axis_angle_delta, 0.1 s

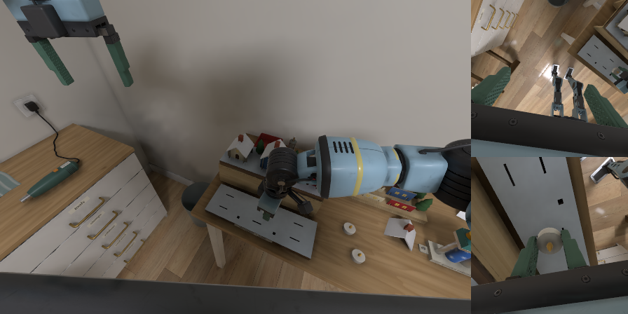R 412 -87 883, 0 1 -100, -87 48 0, 35. L 471 287 1260, 0 0 -100, 0 -100 0, 110. Base. Camera 130 4 1414, 69 3 -72, 5 -100 0

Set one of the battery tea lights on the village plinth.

right position: 1.3 2.1 -1.0; rotation: 0.00 0.01 1.00 5.1; gripper: 3.2
left position: 0.0 0.0 0.0
base: 0.0 0.0 0.0
